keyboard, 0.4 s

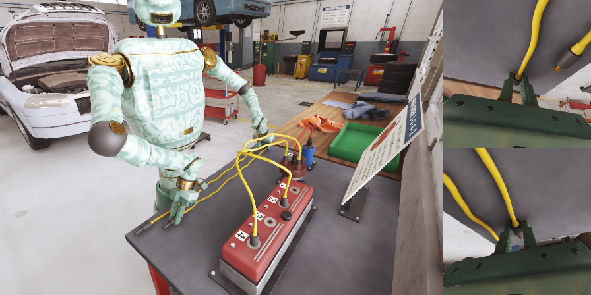R -184 573 549, -32 86 -40, 78 0 -63, 20. L 252 573 1087, 32 87 38, -77 1 64, 15. Base. Camera 588, -1 46 89, 100 2 0

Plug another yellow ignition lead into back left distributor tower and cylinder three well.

R> d1 r7 x20 L> r6 k1 x15
